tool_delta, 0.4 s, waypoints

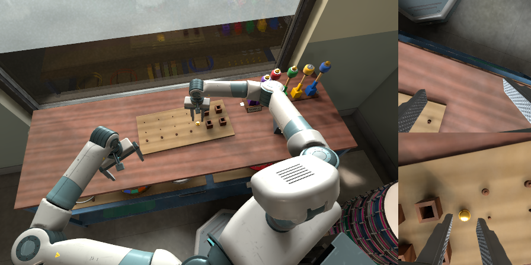R -20 1102 712, 0 100 0, -100 0 10, 40. L -314 924 353, 0 100 0, -78 0 -62, 128. Base. Camera 1176, -1 87 49, 100 1 0

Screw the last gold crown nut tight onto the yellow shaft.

R499501548500500500500 L500500500500500500500 B500500500
